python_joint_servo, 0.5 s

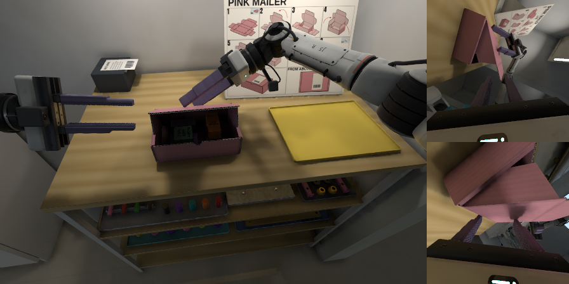R joints 82 23 -83 50 -41 74 -32, 590 -15 93, -11 84 -53, -70 32 65, 90. L joints 86 62 -99 94 -4 57 22, 472 114 164, 1 -99 -14, 52 -12 84, 36. Torso joints 256. Head -8 48. Camera 148 -11 423, 66 -9 -74, -14 -99 0
right.servo_j([1.431, 0.406, -1.443, 0.865, -0.722, 1.283, -0.554])
right.gripper.move(0.090)
left.servo_j([1.510, 1.088, -1.736, 1.637, -0.074, 0.991, 0.385])
left.gripper.move(0.036)
torso.move(0.256)
head.move(-0.139, 0.840)

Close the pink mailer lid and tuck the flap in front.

right.servo_j([1.430, 0.405, -1.443, 0.864, -0.723, 1.283, -0.557])
left.servo_j([1.402, 0.995, -1.693, 1.621, 0.079, 0.960, 0.328])
head.move(-0.139, 0.839)
